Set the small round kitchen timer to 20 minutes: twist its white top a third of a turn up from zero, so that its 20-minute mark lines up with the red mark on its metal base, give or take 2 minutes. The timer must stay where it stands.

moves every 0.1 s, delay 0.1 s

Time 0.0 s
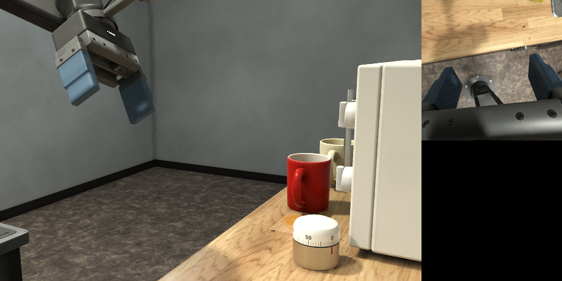C510 R472515391535577447451467419094

hold
R504501499503504500500
R511503498509509501500
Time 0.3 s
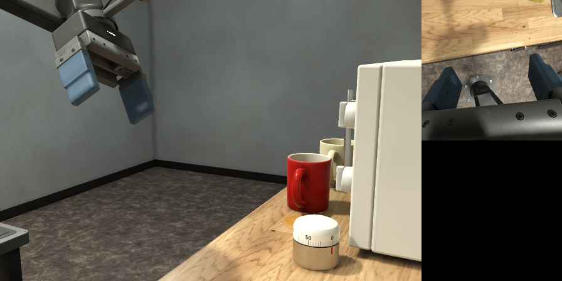C510 R472515391535577447451467419094

R519505496513514502500
R526508495515517502500
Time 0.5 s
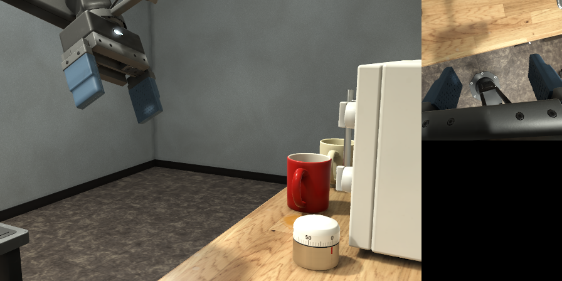C510 R475516391530582451445473421094

R532511495516518503500
R536513494517518503500
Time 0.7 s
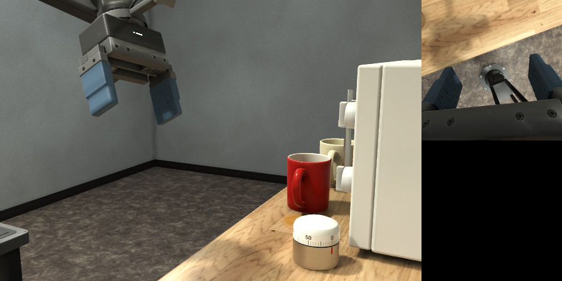C510 R483518389521589459433482428094

R537514494517519502500
R536516494517519502500
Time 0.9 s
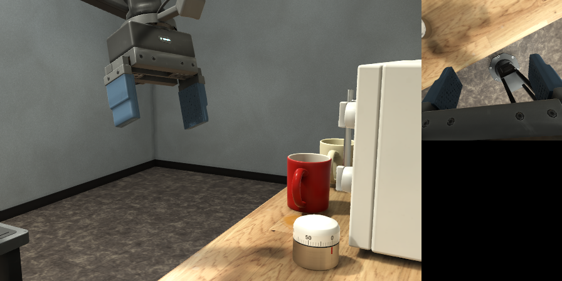C510 R491521388514594468424490436094

R536517494517519502500
R536518495517519502500
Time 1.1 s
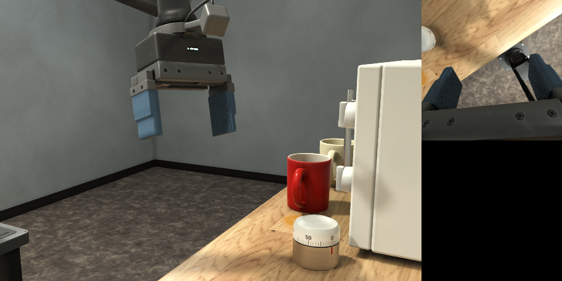C510 R496524387510597476417494444094

R536519496517519502500
R536520497517519502486
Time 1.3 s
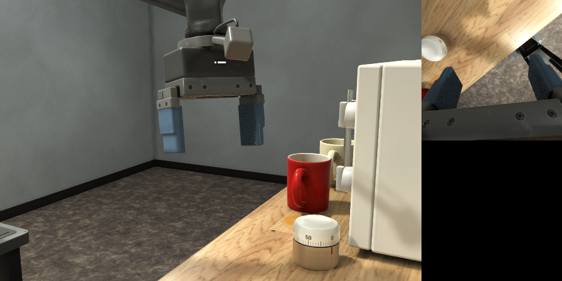C510 R504528386506599487410499456094

R536521498518519502500
R535521498518519502500
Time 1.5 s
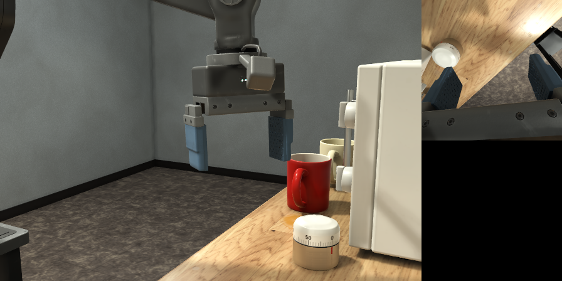C510 R512532385503600499405503469094

R535522500517518502500
R535523503517518502500
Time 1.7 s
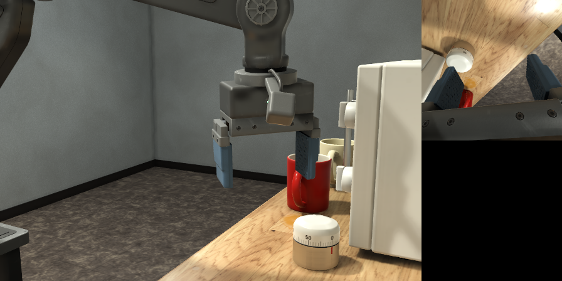C510 R521538385503599515401505486080

R532522505517518502500
R528519507516518502500
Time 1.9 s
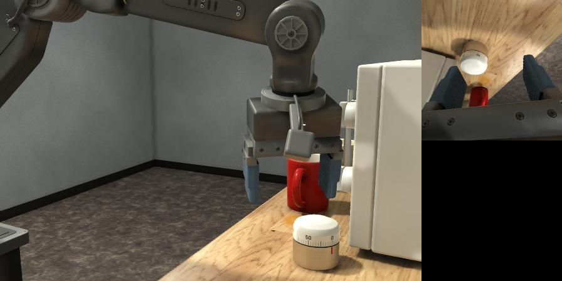C510 R528543386504596527400504500080

R521514508514516501500
R515510508513514501500
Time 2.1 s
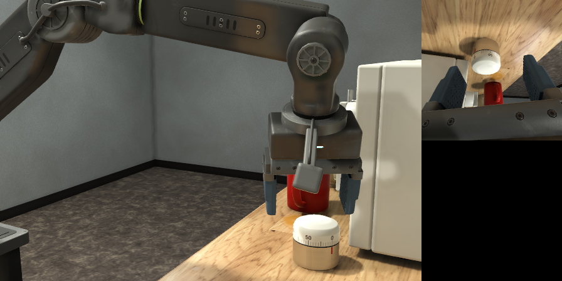C510 R532546387506593536401502512080

R508506506509510501500
R503503503
